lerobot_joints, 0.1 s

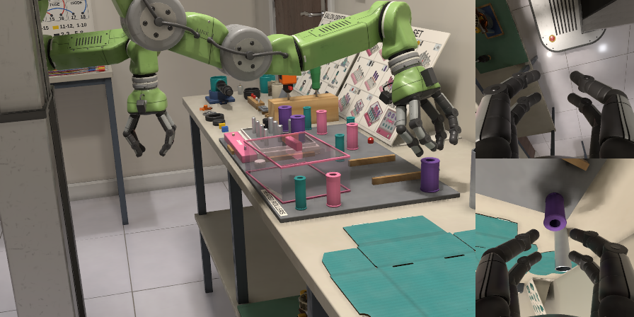R joints -6 21 32 49 10 -113 17, 647 -252 888, 18 -43 -88, 92 38 0, 41, tips 19 -28 147, 18 29 146, -18 29 147, -18 -28 146. L joints -14 -63 17 139 143 114 141, 140 183 821, 0 0 -100, -96 26 0, 40, tips 18 28 147, 18 -28 147, -18 -28 147, -18 28 147. Torso joints 725. Base. Camera 51 -1343 1245, 18 94 -29, 98 -21 -6
{"right_j1.pos": -5.9, "right_j2.pos": 21.4, "right_j3.pos": 31.8, "right_j4.pos": 48.7, "right_j5.pos": 10.5, "right_j6.pos": -113.4, "right_j7.pos": 17.3, "right_grip.pos": 33, "right_thumb_x.pos": 18.6, "right_thumb_y.pos": -28.4, "right_thumb_z.pos": 146.9, "right_index_x.pos": 18.4, "right_index_y.pos": 28.6, "right_index_z.pos": 146.5, "right_middle_x.pos": -18.4, "right_middle_y.pos": 28.6, "right_middle_z.pos": 146.6, "right_ring_x.pos": -18.4, "right_ring_y.pos": -28.4, "right_ring_z.pos": 146.5, "left_j1.pos": -14.1, "left_j2.pos": -63.3, "left_j3.pos": 17.3, "left_j4.pos": 138.9, "left_j5.pos": 142.7, "left_j6.pos": 113.7, "left_j7.pos": 141.3, "left_grip.pos": 32, "left_thumb_x.pos": 18.3, "left_thumb_y.pos": 28.4, "left_thumb_z.pos": 146.9, "left_index_x.pos": 18.4, "left_index_y.pos": -27.9, "left_index_z.pos": 147.1, "left_middle_x.pos": -18.4, "left_middle_y.pos": -27.8, "left_middle_z.pos": 146.6, "left_ring_x.pos": -18.4, "left_ring_y.pos": 28.1, "left_ring_z.pos": 146.7, "t1.pos": 725.1, "forward.pos": 0.0, "left.pos": 0.0, "turn_left.pos": 0.0}

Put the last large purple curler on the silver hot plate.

{"right_j1.pos": -5.9, "right_j2.pos": 21.4, "right_j3.pos": 31.8, "right_j4.pos": 48.6, "right_j5.pos": 10.4, "right_j6.pos": -113.4, "right_j7.pos": 17.3, "right_grip.pos": 32, "right_thumb_x.pos": 18.6, "right_thumb_y.pos": -28.5, "right_thumb_z.pos": 146.9, "right_index_x.pos": 18.4, "right_index_y.pos": 28.2, "right_index_z.pos": 146.4, "right_middle_x.pos": -18.4, "right_middle_y.pos": 28.2, "right_middle_z.pos": 146.5, "right_ring_x.pos": -18.4, "right_ring_y.pos": -28.4, "right_ring_z.pos": 146.4, "left_j1.pos": -14.4, "left_j2.pos": -63.2, "left_j3.pos": 17.4, "left_j4.pos": 138.9, "left_j5.pos": 142.6, "left_j6.pos": 113.8, "left_j7.pos": 141.6, "left_grip.pos": 32, "left_thumb_x.pos": 18.3, "left_thumb_y.pos": 28.9, "left_thumb_z.pos": 146.8, "left_index_x.pos": 18.4, "left_index_y.pos": -28.7, "left_index_z.pos": 147.0, "left_middle_x.pos": -18.4, "left_middle_y.pos": -27.9, "left_middle_z.pos": 146.5, "left_ring_x.pos": -18.4, "left_ring_y.pos": 27.9, "left_ring_z.pos": 146.9, "t1.pos": 725.1, "forward.pos": 0.0, "left.pos": -0.1, "turn_left.pos": 0.0}
